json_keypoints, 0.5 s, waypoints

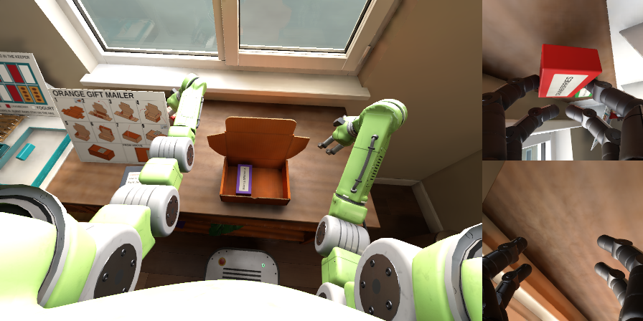R 556 -300 152, 47 1 -88, -74 56 -39, 80, tips 18 -48 146, 18 48 147, -18 48 146, -18 -48 147. L 728 388 78, 25 67 -70, -89 44 9, 46, tips 18 30 147, 18 -32 147, -18 -11 142, -18 12 142. Base. Head 4 59. Camera 102 6 699, 51 4 -86, 8 -100 0
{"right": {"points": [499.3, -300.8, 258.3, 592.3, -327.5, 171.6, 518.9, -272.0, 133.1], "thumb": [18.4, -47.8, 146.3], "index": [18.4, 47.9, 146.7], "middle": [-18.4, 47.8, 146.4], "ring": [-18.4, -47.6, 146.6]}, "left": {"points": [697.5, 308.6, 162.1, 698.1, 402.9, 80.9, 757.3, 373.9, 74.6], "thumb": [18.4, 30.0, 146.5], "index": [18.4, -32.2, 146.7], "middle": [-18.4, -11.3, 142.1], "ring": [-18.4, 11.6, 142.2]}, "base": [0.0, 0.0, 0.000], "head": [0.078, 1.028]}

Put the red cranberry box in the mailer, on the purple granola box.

{"right": {"points": [499.3, -301.3, 258.0, 592.3, -328.0, 171.3, 518.9, -272.4, 132.8], "thumb": [18.4, -48.0, 146.2], "index": [18.4, 48.3, 146.7], "middle": [-18.4, 48.3, 146.4], "ring": [-18.4, -47.9, 146.6]}, "left": {"points": [647.0, 243.8, 202.6, 671.7, 329.3, 118.1, 711.1, 297.1, 112.6], "thumb": [18.4, 16.2, 143.1], "index": [18.4, -10.4, 141.3], "middle": [-18.4, -11.8, 141.8], "ring": [-18.4, 12.1, 141.9]}, "base": [-0.1, 0.0, 0.000], "head": [0.078, 1.026]}
